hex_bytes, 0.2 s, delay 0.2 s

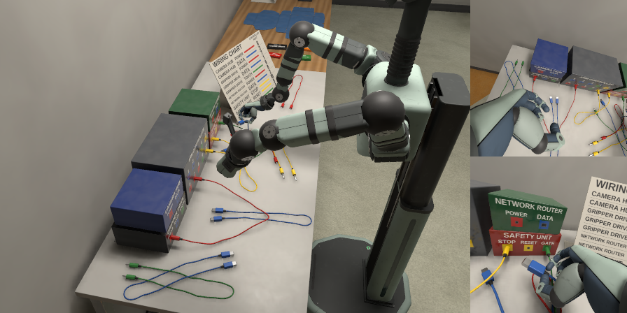R 28 989 1389, -42 82 -40, -69 0 73, 3, tips 15 30 91, 16 52 92, 5 38 53, -8 36 47. L -8 716 832, 29 52 80, 69 -69 20, 14, tips 14 -21 90, 14 -58 91, 5 -36 62, -8 -33 55. Base. Camera 1867, -1 65 76, 100 1 0

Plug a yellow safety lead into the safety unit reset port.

686837813800800800FEE800800800800800800800800800800800800803801803800800800D35800800800800800800800800800800800800800800800
